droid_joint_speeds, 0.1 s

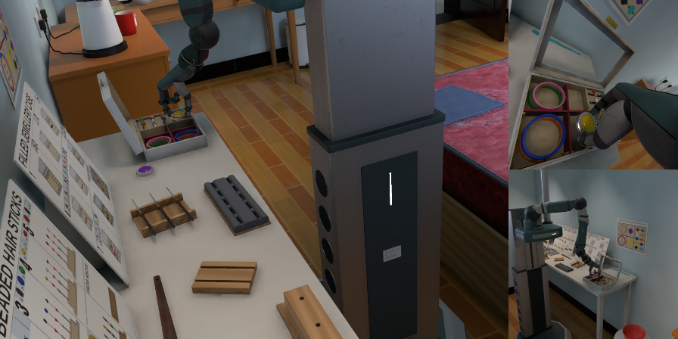R joints -51 72 114 -44 0, 332 356 71, 1 1 -100, 64 77 1, 26, tips 15 16 124, 15 71 125, 6 44 71. Torso joints 881. Base. Camera -1073 519 615, 86 -21 -47, -31 -94 -14

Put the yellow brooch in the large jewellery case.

[0.02, 0.24, -0.18, -0.08, 0.01, 0.88, 0.000, 0.000, 0.000, 0.000, 0.000, 0.000, 0.000, 0.000, 0.000, 0.001, 0.000, 0.000, 0.00]
